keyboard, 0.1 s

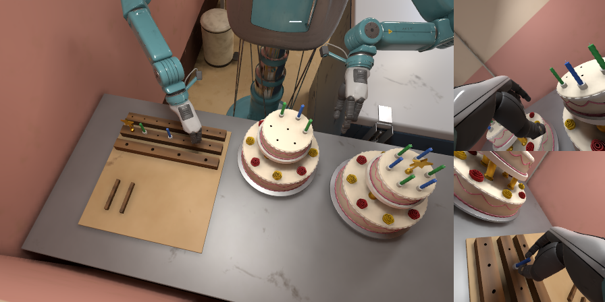R -106 755 440, 0 100 0, 40 0 -92, 9, tips 15 30 125, 15 64 126, 7 44 74. L 300 607 399, -13 88 -45, 6 46 88, 38, tips 15 -11 124, 15 -83 126, 6 -44 74. Base. Camera 842, 0 89 45, 100 0 0

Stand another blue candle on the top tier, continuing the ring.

-
